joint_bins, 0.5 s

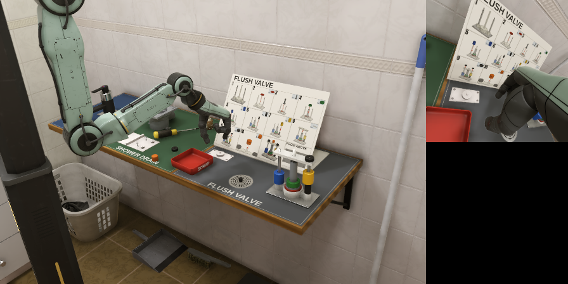R joints 2 -8 119 -5 -74 8, 516 -14 125, 0 0 -100, 98 -18 0, 31, tips 19 21 149, 20 91 150, 8 53 89, -13 48 79. Torso joints 825. Base. Camera -185 -1135 802, 46 75 -47, 84 -55 -6

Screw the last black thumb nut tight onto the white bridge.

48 116 118 80 134 209 70 128 128 128 128 128 128 128 128 128 128 128 128 128 128 128 128
